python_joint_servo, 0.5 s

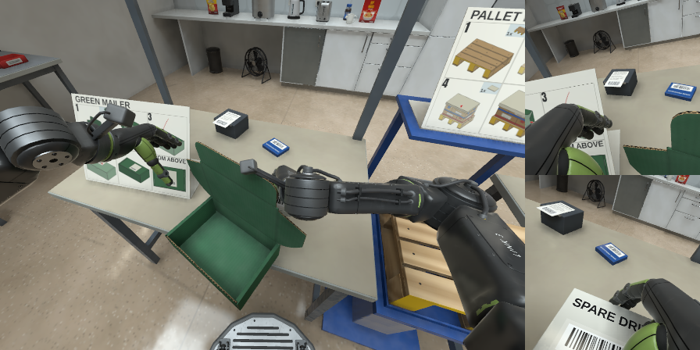R joints 70 28 -78 131 32 -100 114, 422 -16 134, 16 34 -93, 95 -30 5, 84, tips 16 -3 124, 24 97 125, 6 97 125, -11 43 56, -22 42 51. L joints 55 70 -37 133 65 -74 71, 440 220 235, 15 -38 -91, -99 -13 -11, 96, tips 15 12 123, 21 -106 124, 4 -106 125, -13 -107 122, -28 -104 102. Torso joints 380. Base. Head 1 47. Camera 102 3 549, 68 1 -73, 1 -100 0
right.servo_j([1.219, 0.490, -1.361, 2.278, 0.558, -1.750, 1.987])
right.gripper.move(0.084)
right.move_thumb(0.016, -0.003, 0.124)
right.move_index(0.024, 0.097, 0.125)
right.move_middle(0.006, 0.097, 0.125)
right.move_ring(-0.011, 0.043, 0.056)
right.move_little(-0.022, 0.042, 0.051)
left.servo_j([0.967, 1.225, -0.643, 2.323, 1.126, -1.293, 1.236])
left.gripper.move(0.096)
left.move_thumb(0.015, 0.012, 0.123)
left.move_index(0.021, -0.106, 0.124)
left.move_middle(0.004, -0.106, 0.125)
left.move_ring(-0.013, -0.107, 0.122)
left.move_little(-0.028, -0.104, 0.102)
torso.move(0.380)
base.move(0.000, 0.000, 0.000)
head.move(0.011, 0.816)

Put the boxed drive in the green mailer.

right.servo_j([1.220, 0.491, -1.360, 2.279, 0.559, -1.751, 1.987])
right.gripper.move(0.070)
right.move_thumb(0.017, 0.026, 0.124)
right.move_index(0.023, 0.084, 0.127)
right.move_middle(0.006, 0.082, 0.124)
right.move_ring(-0.010, 0.042, 0.056)
right.move_little(-0.022, 0.041, 0.051)
left.servo_j([1.032, 1.171, -0.667, 2.369, 1.137, -1.550, 1.480])
left.gripper.move(0.078)
left.move_thumb(0.015, -0.001, 0.124)
left.move_index(0.021, -0.092, 0.125)
left.move_middle(0.004, -0.093, 0.125)
left.move_ring(-0.013, -0.094, 0.122)
left.move_little(-0.028, -0.095, 0.106)
